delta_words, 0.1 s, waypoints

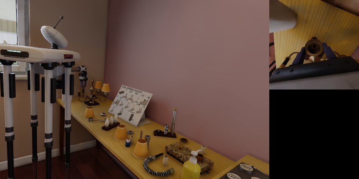R -609 439 2209, 0 100 2, 38 -2 93, 58. Base. Camera 637, 2 19 98, 100 -9 0

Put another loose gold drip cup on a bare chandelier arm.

R down 30 away 1 tipaway 0 close 3 B500500500
